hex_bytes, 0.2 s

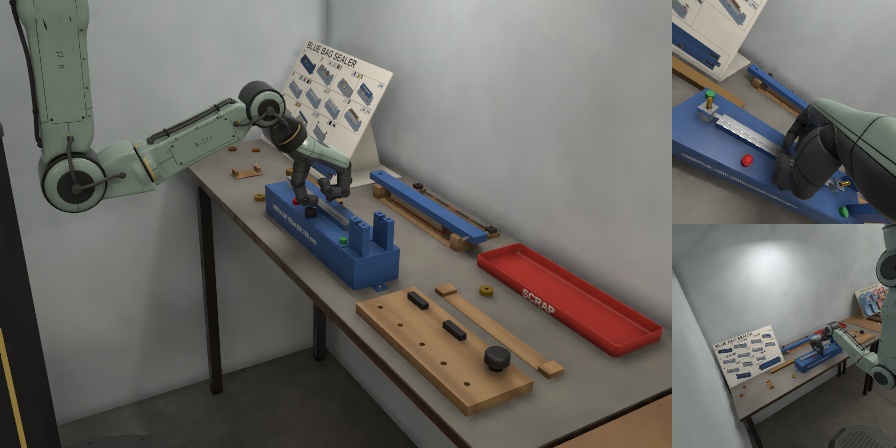R -16 595 1324, 3 100 2, 90 -3 43, 6, tips 22 39 129, 24 75 130, 8 52 88, -13 49 79. Base. Camera 671, 1 43 90, 100 -2 0

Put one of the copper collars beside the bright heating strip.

91582D71D7FF804793D9F8017B48017FB84C8018047FF80F8007FC80E800800800
